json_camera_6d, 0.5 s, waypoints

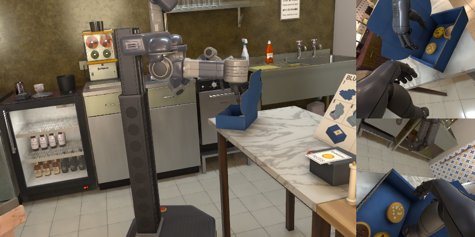R 335 -93 1672, 24 95 19, 48 -28 83, 70, tips 15 5 125, 24 89 126, 6 89 126, -10 40 66, -21 39 59. L 289 -172 1853, 23 91 36, -55 -19 81, 70, tips 15 -4 124, 21 -89 126, 4 -90 125, -13 -90 121, -27 -90 109. Base. Camera 1335, -8 -96 -28
{"right": {"position": [0.335, -0.093, 1.672], "rotation": [-0.845, 0.107, 0.523, 0.479, -0.282, 0.831], "gripper": 0.070, "thumb": [0.015, 0.005, 0.125], "index": [0.024, 0.089, 0.126], "middle": [0.006, 0.089, 0.126], "ring": [-0.010, 0.040, 0.066], "little": [-0.021, 0.039, 0.059]}, "left": {"position": [0.289, -0.172, 1.853], "rotation": [-0.805, 0.382, -0.454, -0.549, -0.188, 0.815], "gripper": 0.070, "thumb": [0.015, -0.004, 0.124], "index": [0.021, -0.089, 0.126], "middle": [0.004, -0.090, 0.125], "ring": [-0.013, -0.090, 0.121], "little": [-0.027, -0.090, 0.109]}, "base": [0.000, 0.000, 0.000]}

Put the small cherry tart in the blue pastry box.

{"right": {"position": [0.265, -0.214, 1.532], "rotation": [-0.724, 0.045, 0.689, 0.657, -0.262, 0.707], "gripper": 0.070, "thumb": [0.015, 0.005, 0.125], "index": [0.024, 0.089, 0.126], "middle": [0.006, 0.090, 0.126], "ring": [-0.010, 0.040, 0.066], "little": [-0.021, 0.039, 0.059]}, "left": {"position": [0.289, -0.172, 1.852], "rotation": [-0.805, 0.383, -0.453, -0.549, -0.189, 0.814], "gripper": 0.070, "thumb": [0.015, -0.005, 0.124], "index": [0.021, -0.089, 0.126], "middle": [0.004, -0.090, 0.125], "ring": [-0.013, -0.089, 0.121], "little": [-0.027, -0.090, 0.109]}, "base": [0.000, 0.000, 0.000]}
